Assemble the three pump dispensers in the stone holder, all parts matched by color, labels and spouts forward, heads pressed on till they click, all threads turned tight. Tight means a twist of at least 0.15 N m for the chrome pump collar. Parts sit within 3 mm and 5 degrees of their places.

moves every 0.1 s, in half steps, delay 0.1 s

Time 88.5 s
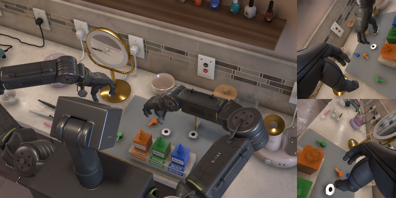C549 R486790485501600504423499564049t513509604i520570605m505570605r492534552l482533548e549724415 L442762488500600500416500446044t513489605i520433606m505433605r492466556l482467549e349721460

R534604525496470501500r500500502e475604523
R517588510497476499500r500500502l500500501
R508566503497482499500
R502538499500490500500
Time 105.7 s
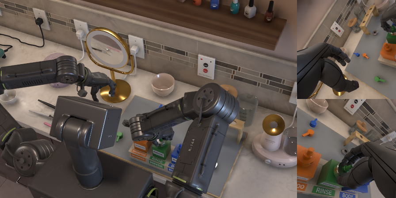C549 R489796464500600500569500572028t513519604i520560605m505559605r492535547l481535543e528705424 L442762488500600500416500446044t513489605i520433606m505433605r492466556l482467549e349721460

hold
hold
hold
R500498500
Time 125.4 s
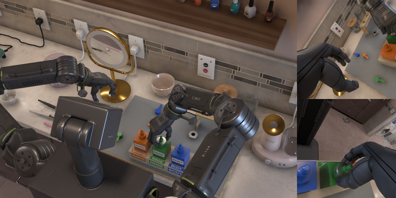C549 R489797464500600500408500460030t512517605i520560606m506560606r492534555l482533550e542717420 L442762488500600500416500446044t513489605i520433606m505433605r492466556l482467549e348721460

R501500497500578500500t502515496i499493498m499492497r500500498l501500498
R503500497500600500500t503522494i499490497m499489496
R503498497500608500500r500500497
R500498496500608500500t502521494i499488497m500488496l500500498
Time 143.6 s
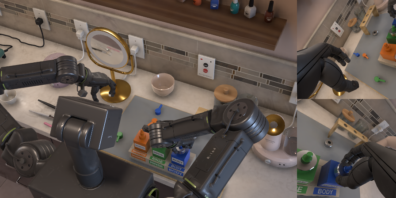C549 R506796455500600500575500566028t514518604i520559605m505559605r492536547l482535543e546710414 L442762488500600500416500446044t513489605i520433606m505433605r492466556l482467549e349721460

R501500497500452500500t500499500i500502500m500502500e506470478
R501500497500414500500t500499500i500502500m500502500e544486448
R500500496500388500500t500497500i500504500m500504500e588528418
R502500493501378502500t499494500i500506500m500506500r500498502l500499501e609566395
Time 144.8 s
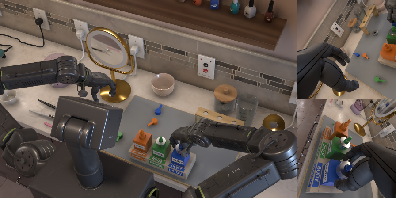C549 R506797455501600499434501575044t513511604i520567605m505568605r492534553l482532549e565714390 L442762488500600500416500446044t513489605i520433606m505433605r492466556l482467549e349721460

R500498496501418502500
R500500496501400502500
R499498496501384502500r500499501
R497498497499376503500e467542569
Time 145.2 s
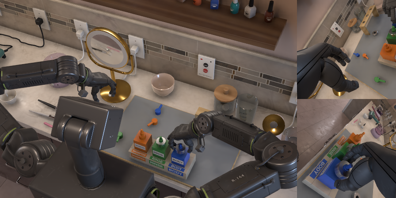C549 R507796455501600500406501535044t513511604i520567605m505568605r492534555l483532550e567728391 L442762488500600500416500446044t513489605i520433606m505433605r492466556l482467549e349721460

R497498497501398502500e463516569
R497498499501438502500
hold
hold
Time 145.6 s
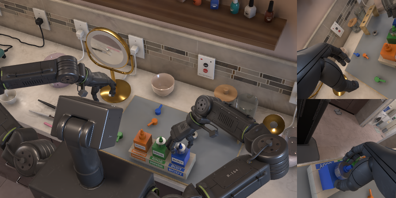C549 R506796455499600500404499474044t513511604i520567605m505568605r492533555l483532550e562733401 L442762488500600500416500446044t513489605i520433606m505433605r492466556l482467549e348720460

hold
hold
R501500497500502500500t500505500i500495500m500495500
R499500498500504500500
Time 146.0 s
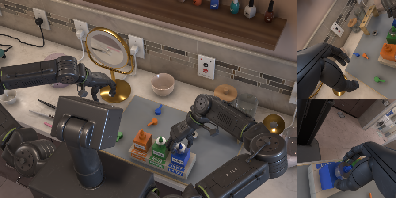C549 R506796455499600500404499471044t513511604i520567605m505568605r492533555l483532550e562733402 L442762488500600500416500446044t513489605i520433606m505433605r492466556l482467549e348720460

R501498497500506500500t500505500i500495500m500495500
R500498496500506500500t500504500i500495500m500495500
R500498496500508500500t500504500i500495500m500495500
R499500496500518500500t500504500i500495500m500495500
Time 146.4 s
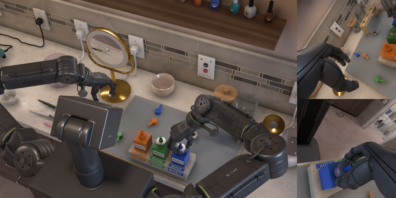C549 R506796455499600500404499474033t513516605i520561605m505562605r492533555l483532550e562733401 L442762488500600500416500446044t513489605i520433606m505433605r492466556l482467549e348720460

R499500498499552498500t500501500i500499500m501500500e519486467
R501500497499590498500t501509498i499497499m500497498r500500499
R503500497502616499500t502517496i498493498m500493497r500500497l500500498e527450438
R503500497503622501500t503521494i498490497m499490496
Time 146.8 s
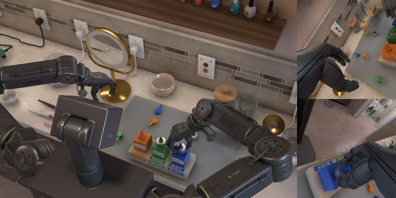C549 R506796455501600499400501501030t512517605i520559605m505560605r492533555l483532550e565731397 L442762488500600500416500446044t513489605i520433606m505433605r492466556l482467549e348720460

R501498497503608501500l501500498
R499498498501590502500i499488497m500489497r500500498l501500498
R499500496501576502500r500500498e482438503
R497500493499578503500t502519495r500500498l500500498e506508489
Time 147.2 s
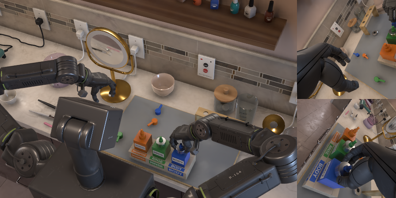C549 R506797455501600500422501563027t513519604i520559605m505560605r492533552l483532547e565717391 L442762488500600500416500446044t513489605i520433606m505433605r492466556l482467549e349721460

R498500494500596500500r499500498l500500498e526568483
R504500499502616499500
R505498502504628500500r500500498l500501498e496570534
R504498500504630500500e471532567
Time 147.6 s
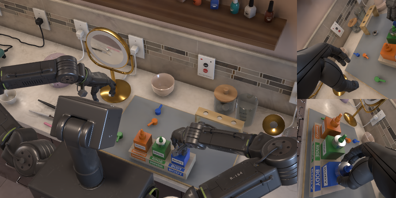C549 R506797454501600498466502594027t512519604i521559605m505560605r492533550l483532545e567722389 L442762488500600500416500446044t513489605i520433606m505433605r492466556l482467549e349720460

R500500500502630499500e446488597
R499500498501630497500r500501499l500501499e411444619
R499500498501628497500e378404621
R501498497500610496500e379402597
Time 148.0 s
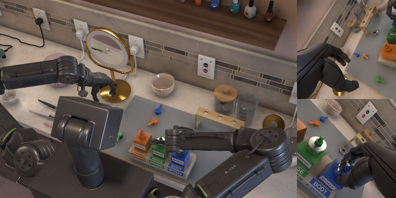C549 R506797455499600499543501590027t512519604i521559605m505560605r492533548l482534543e559723403 L442762488500600500416500446044t513489605i520433606m505433605r492466556l482467549e349720460

R503498497500570496500
Rr499501499l500501500
hold
R505498496
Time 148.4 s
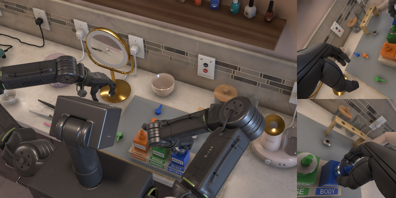C549 R506797455500600500580500559027t512519604i521558605m505559605r492534548l482534543e544711416 L441762488500600500416500446044t513489605i520433606m505433605r492466556l482467549e349721460

Rt504520495r500501500
hold
Rt503519495i498490498
R501498497500498500500t501510498i499495499m500496499e492490501
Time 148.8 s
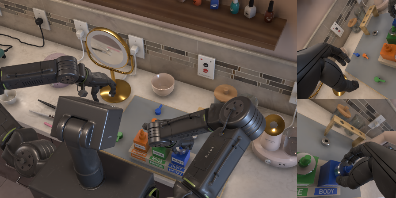C549 R506797455500600500581500559027t513518604i521558605m505559605r492535547l482535543e544710416 L442762488500600500416500446044t513489605i520433606m505433605r492466556l482467549e349721460

R501498497500496500500t499500500i500500499m500501500e489482500
R500498496500494500500t499499500i500501500m500501500r500499500e487480501
R500500496500492500500t499499500i500502500m500502500e489480500
R501500497500468500500t499499500i500502500m500502500e494470490
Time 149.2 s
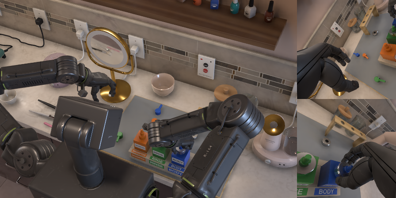C549 R506797455500600500580500560031t513517605i521560605m505560605r492535547l482535543e543708416 L442762488500600500416500446044t513489605i520433606m505433605r492466556l482467549e349721460

R501500497500434500500t500497500i500503500m500503500
R500498496500406500500t500494500i500506500m500506500r500500502l500500502e555494444
R500498496501392502500t500495500r500499505l500500503e591532421
R502498495501388502500t500497500i499504500r500500504l500499502e608558404
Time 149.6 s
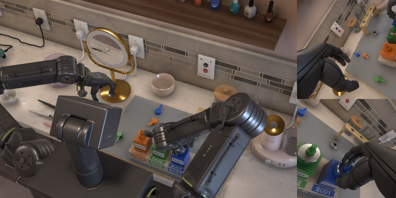C549 R506797455500600499556500583037t513514605i521563605m505564605r492535548l482535543e545704411 L442762488500600500416500446044t513489605i520433606m505433605r492466556l482467549e349720460

R503498497501388502500r500500502l501498504e600570400
R503500497503388501500r500500502e578560409
R501500497503388501500l500500502e550538431
R501498497503396501500l500500502e522508459
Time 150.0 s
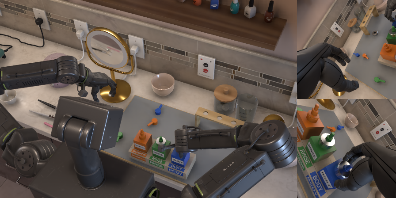C549 R506797455500600499491501600044t513511605i520567605m505568605r492534552l482533548e562714395 L442762488500600500416500446044t513489605i520433606m505433605r492466556l482467549e348721460

R499496498501410502500r500500502e498480490
R501496502503424501500e490474506
R500496506503428501500r500500502e505520502
R501498504503422501500
